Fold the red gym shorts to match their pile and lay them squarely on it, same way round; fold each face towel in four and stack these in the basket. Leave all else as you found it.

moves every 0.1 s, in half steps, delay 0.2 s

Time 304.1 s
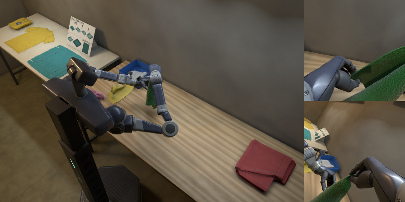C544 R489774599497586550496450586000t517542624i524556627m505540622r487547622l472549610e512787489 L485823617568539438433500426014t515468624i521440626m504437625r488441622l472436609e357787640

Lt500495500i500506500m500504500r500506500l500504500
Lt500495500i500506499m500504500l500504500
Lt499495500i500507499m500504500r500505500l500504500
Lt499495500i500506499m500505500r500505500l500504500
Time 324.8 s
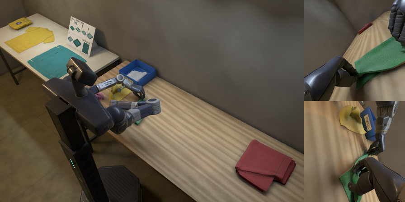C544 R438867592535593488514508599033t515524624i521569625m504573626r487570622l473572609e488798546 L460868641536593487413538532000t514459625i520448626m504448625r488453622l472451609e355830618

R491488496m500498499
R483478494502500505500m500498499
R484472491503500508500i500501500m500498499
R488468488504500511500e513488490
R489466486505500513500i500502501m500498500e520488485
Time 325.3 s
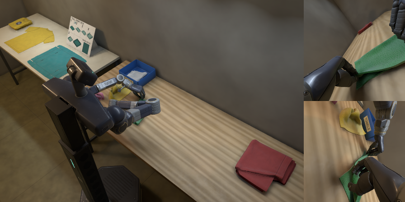C544 R436864592533594488513508599031t515524624i521567625m504571625r487570622l473572609e488797546 L460868641536593487413538532000t514459625i520448626m504448625r488453622l472451609e355830618

R491466485506500516500e524496476
R495470487505500518500e526498470
R496474489506500516500i500501500m501497499e526496472
R499478493505500513500e520496476
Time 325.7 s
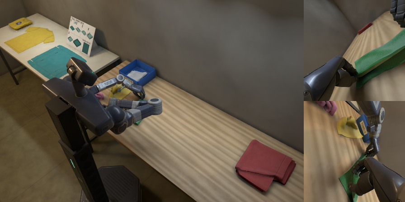C544 R433857589523597492513505599032t515524624i521570626m504571626r487570622l473572609e493795541 L460868641536593487413538532000t514459625i520448626m504448625r488453622l472451609e355830618

R500484496504500511500m500500499
R500490496m500501500
hold
hold
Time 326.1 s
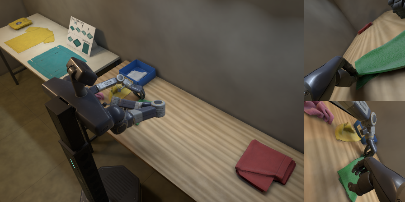C544 R433853589513599495512503599031t515524624i521570626m504569625r487570622l473572609e496795537 L460868641536593487413538532000t514459625i520448626m504448625r488453622l472451609e355830618

hold
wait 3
R492500512506500501500
R485502528513500501500
R479506537517500501500
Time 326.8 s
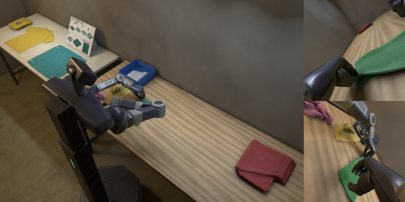C544 R432853589513599496512502599031t515524624i521570626m504569625r487570622l473572609e496795538 L460868641536593487413538532000t514459625i520448626m504448625r488453622l472451609e355830618

R478508540522500501500
R479512541523498502500e484516512
R483518538525498502500e486518507
R488524532526500501500e489526500
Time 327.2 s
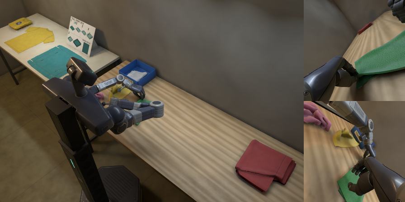C544 R428855598512599510512489599031t515524624i521570626m504569625r487570622l473572609e492799541 L460868641536593487413538532000t514459625i520448626m504448625r488453622l472451609e355830618

R493528525526500501500e492530494
R497534516522498501500e494530489
R501540512517498501500e495530487
R504544506513500499500e491528490
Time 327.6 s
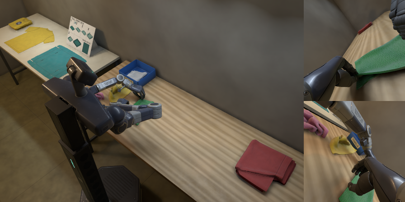C544 R425861606511595528511471595031t515524624i521570626m504569625r487570622l473572609e490805540 L460868641536593487413538532000t514459625i520448626m504448625r488453622l472451609e355830618

R504540502509500500500
R500522500504500500500
hold
R501502498
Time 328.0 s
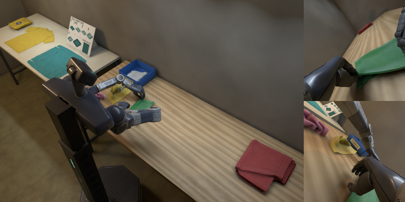C544 R426869608511593536511463592031t515524624i521570626m504569625r487570622l473572609e488810539 L460868641536593487413538532000t514459625i520448626m504448625r488453622l472451609e355830618

hold
hold
R506502496
R511500494
R517500492t500498501
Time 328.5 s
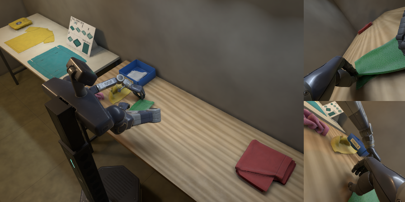C544 R426869608511593536511463592030t516525624i521570626m504569625r487570622l473572609e489810538 L460868641536593487413538532000t514459625i520448626m504448625r488453622l472451609e355830618

R517500490
R520500489t499497501
R521500487t498496501
R523500488e516488488
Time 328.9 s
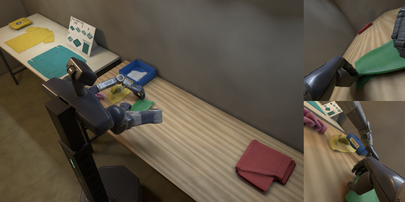C544 R430869607511592536511462592029t516526624i521570626m504569625r487570622l473572609e491810535 L460868641536593487413538532000t514459625i520448626m504448625r488453622l472451609e355830618

R520502489t498495501e516488489
R517502490e511492490
R513502490
R510502493t497494500
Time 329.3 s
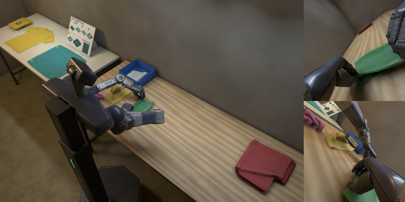C544 R434869605511592536511462592029t516526625i521570626m504569625r487570622l473572609e495807533 L460868641536593487413538532000t514459625i520448626m504448625r488453622l472451609e355830618

hold
Rt497493500
hold
hold
